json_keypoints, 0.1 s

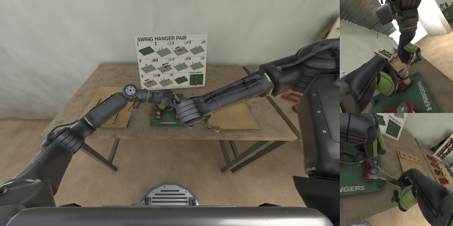R 402 -113 19, -1 -3 -100, 81 -59 1, 2, tips 17 35 106, 18 61 109, 7 43 70, -10 40 64, -21 40 57. L 468 -34 51, 0 -62 -79, 1 79 -62, 0, tips 21 -44 80, 17 -49 125, 6 -44 74, -10 -40 66, -23 -39 60. Base. Head 0 50. Camera 98 0 463, 64 0 -77, 0 -100 0
{"right": {"points": [403.3, -108.8, 138.7, 393.1, -106.3, 18.6, 411.1, -119.4, 18.9], "thumb": [17.3, 34.7, 106.2], "index": [18.3, 60.8, 108.7], "middle": [6.6, 43.1, 70.4], "ring": [-9.8, 40.0, 64.5], "little": [-21.4, 39.7, 57.0]}, "left": {"points": [467.6, 40.2, 145.1, 467.8, -26.1, 44.6, 467.7, -41.9, 56.9], "thumb": [21.5, -44.2, 80.4], "index": [16.8, -49.4, 125.0], "middle": [6.0, -43.5, 74.4], "ring": [-10.0, -40.3, 66.1], "little": [-22.6, -38.7, 59.6]}, "base": [0.0, 0.0, 0.000], "head": [-0.001, 0.871]}

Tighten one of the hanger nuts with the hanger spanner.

{"right": {"points": [404.0, -109.9, 138.3, 393.1, -106.4, 18.2, 413.2, -120.9, 18.5], "thumb": [17.3, 33.5, 106.5], "index": [17.5, 62.4, 108.1], "middle": [5.6, 44.1, 75.4], "ring": [-9.8, 40.0, 66.5], "little": [-21.3, 39.6, 58.7]}, "left": {"points": [468.6, 40.5, 136.9, 468.6, -24.5, 35.5, 468.5, -40.4, 47.6], "thumb": [21.5, -44.3, 80.5], "index": [19.8, -35.8, 120.1], "middle": [6.0, -42.8, 74.4], "ring": [-10.0, -40.3, 66.0], "little": [-22.6, -38.7, 59.5]}}
